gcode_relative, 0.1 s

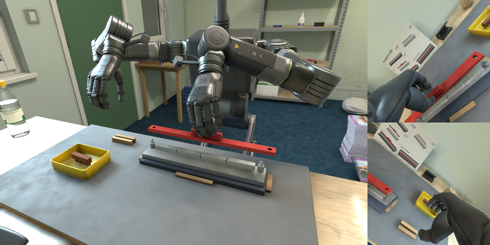R 566 -196 970, 2 3 -100, 100 5 2, 60, tips 15 9 124, 22 84 125, 4 84 125, -13 84 122, -27 87 109. L 585 101 937, 5 19 -98, -100 5 -4, 8, tips 15 -34 124, 21 -57 125, 4 -57 125, -12 -53 122, -27 -53 109. Base. Camera 1040 257 1190, -82 -38 -43, -40 91 -4

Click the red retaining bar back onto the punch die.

T1 G91 G1 X0.0 Y-0.5 Z-0.4 A0.0 B0.0 C0.0 S59.6
T2 G91 G1 X-0.1 Y-3.1 Z-6.0 A0.2 B-0.1 C0.0 S0.0
